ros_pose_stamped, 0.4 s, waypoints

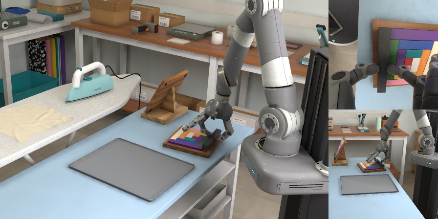R 197 -359 831, 12 -8 -99, 84 -52 14, 17, tips 0 -22 158, 30 117 164, 0 18 160, -30 110 168. Base. Camera 654 1381 1698, -13 -91 -39, -99 12 5
pose: {position: {x: 0.1968, y: -0.3590, z: 0.8305}, orientation: {x: 0.872, y: 0.485, z: 0.033, w: 0.063}}
gripper: {position: 0.0168}
thumb: {thumb_x: 0.0000, thumb_y: -0.0220, thumb_z: 0.1580}
index: {index_x: 0.0303, index_y: 0.1166, index_z: 0.1640}
middle: {middle_x: 0.0000, middle_y: 0.0181, middle_z: 0.1601}
ring: {ring_x: -0.0303, ring_y: 0.1102, ring_z: 0.1680}
base: {forward: 0.0000, left: 0.0000, turn_left: 0.000}

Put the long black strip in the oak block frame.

pose: {position: {x: 0.1985, y: -0.3585, z: 0.8212}, orientation: {x: 0.872, y: 0.484, z: 0.033, w: 0.059}}
gripper: {position: 0.0023}
thumb: {thumb_x: 0.0000, thumb_y: -0.0200, thumb_z: 0.1572}
index: {index_x: 0.0303, index_y: 0.1169, index_z: 0.1640}
middle: {middle_x: 0.0000, middle_y: 0.0147, middle_z: 0.1585}
ring: {ring_x: -0.0303, ring_y: 0.1103, ring_z: 0.1679}
base: {forward: 0.0003, left: 0.0000, turn_left: 0.000}
